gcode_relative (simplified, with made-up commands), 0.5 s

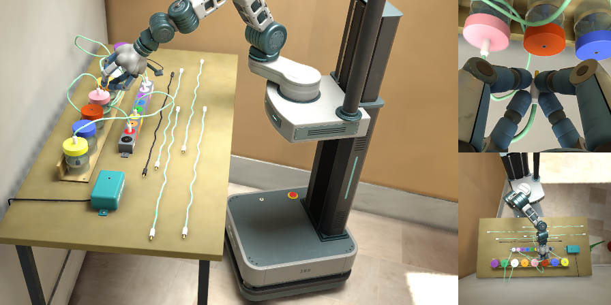R 715 -22 200, 64 -13 -75, 64 64 43, 17, tips 0 -17 155, 13 0 153, 0 19 156, -18 0 156. Base. Camera 734 1453 1049, -23 -76 -61, -97 24 6

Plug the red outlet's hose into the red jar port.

G91 G1 X36.8 Y6.4 Z-39.6 A1.6 B0.3 C-1.1 S1.7
